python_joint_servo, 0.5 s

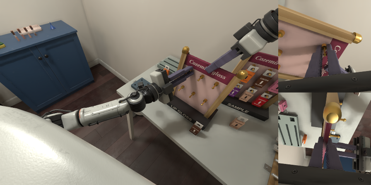R joints 96 21 -83 68 102 -78 -25, 592 -27 271, 13 40 -91, -95 31 0, 9. L joints 22 30 -45 107 -48 -18 21, 594 42 229, 86 -50 13, 15 47 87, 13. Torso joints 391. Base. Head 28 49. Camera 139 37 557, 58 31 -75, 47 -88 0
right.servo_j([1.677, 0.368, -1.450, 1.187, 1.786, -1.357, -0.435])
right.gripper.move(0.009)
left.servo_j([0.378, 0.528, -0.792, 1.862, -0.841, -0.306, 0.374])
left.gripper.move(0.013)
torso.move(0.391)
base.move(0.000, 0.000, 0.000)
head.move(0.488, 0.854)

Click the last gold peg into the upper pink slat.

right.servo_j([1.676, 0.366, -1.449, 1.184, 1.788, -1.359, -0.439])
right.gripper.move(0.000)
left.servo_j([0.379, 0.529, -0.793, 1.862, -0.839, -0.307, 0.373])
left.gripper.move(0.058)
base.move(0.000, 0.000, 0.001)
